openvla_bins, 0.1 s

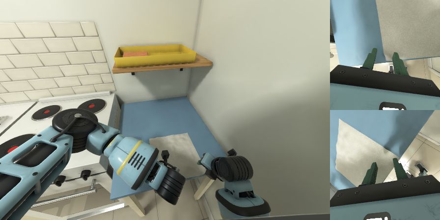R 188 271 530, -14 43 89, 77 61 -17, 42. L -35 297 497, -24 41 88, 93 34 10, 42. Base. Head -3 40. Camera 1400, 0 -76 -64

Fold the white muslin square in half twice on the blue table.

128 129 128 128 130 136 97 128 128 128 128 135 139 97 128 128 128 128 128
